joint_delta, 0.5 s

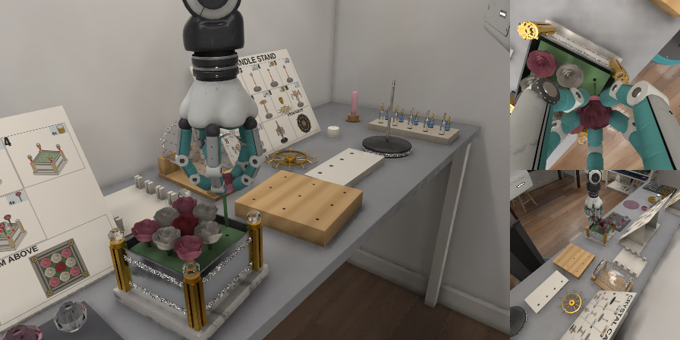R joints -34 46 103 0 31 -111, 495 295 187, 0 0 -100, -81 59 0, 30, tips 0 -23 144, 21 -7 144, 13 18 144, -14 19 145, -23 -7 145. Torso joints 880. Base. Camera 242 738 431, 38 -83 -41, -91 -40 -3

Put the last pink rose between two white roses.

R500525492500483500485t500524485i467511476m480473477r520472476l534509475
